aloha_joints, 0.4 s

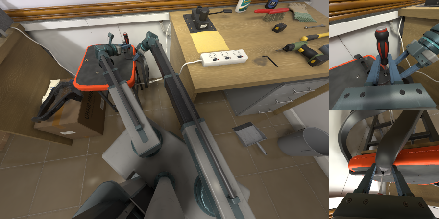R joints -55 233 238 36 -67 -64, 507 692 592, -21 63 -74, -94 -35 -4, 47. L joints 67 84 84 67 -61 102, 493 727 687, 93 14 -35, 15 -99 1, 20. Torso joints 281. Camera 11 39 1211, 36 27 -89, 59 -81 0
[1.171, 0.084, 0.084, 1.165, -1.060, 1.782, 0.25, -0.952, 0.233, 0.238, 0.625, -1.162, -1.123, 0.59, 0.281]

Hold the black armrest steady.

[1.219, 0.138, 0.138, 1.215, -1.574, 1.568, 0.00, -0.952, 0.232, 0.238, 0.623, -1.149, -1.109, 0.47, 0.280]
